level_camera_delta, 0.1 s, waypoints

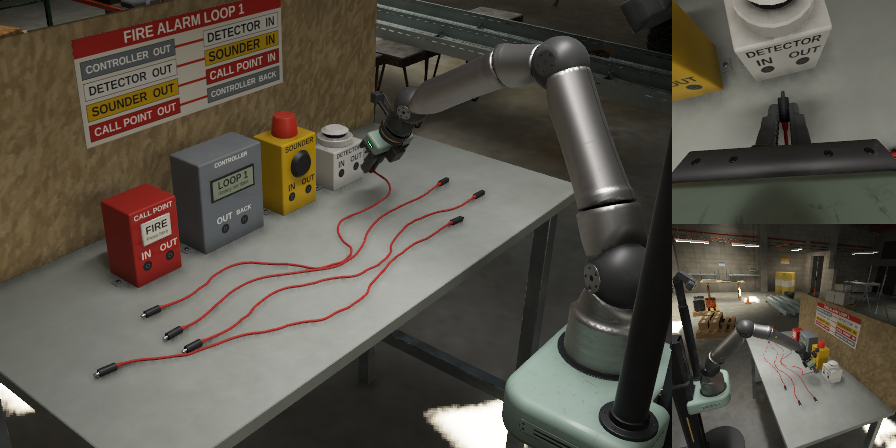R 81 778 1752, -37 82 44, 76 0 65, 12. Camera 857, 0 47 88, 100 0 0

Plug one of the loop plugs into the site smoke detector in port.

R482527503500483501488
